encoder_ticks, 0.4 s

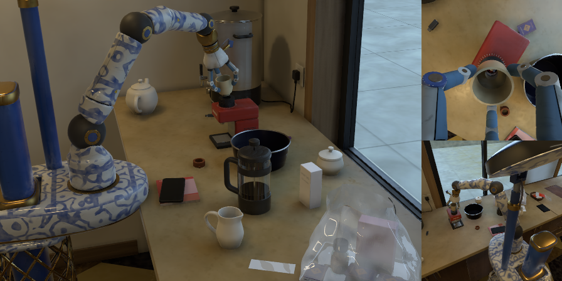R joints -16 29 25 79 -17 54 130, 566 319 238, 31 19 -93, 7 -98 -17, 53, tips 0 -34 146, 30 17 146, -29 17 146. Torso joints 580. Base. Camera 75 -1604 877, 20 89 -40, 97 -23 -4
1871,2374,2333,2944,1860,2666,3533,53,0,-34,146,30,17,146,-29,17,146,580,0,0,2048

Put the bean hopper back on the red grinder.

1870,2372,2331,2954,1857,2653,3536,38,0,-26,143,20,10,143,-19,10,143,580,0,0,2048
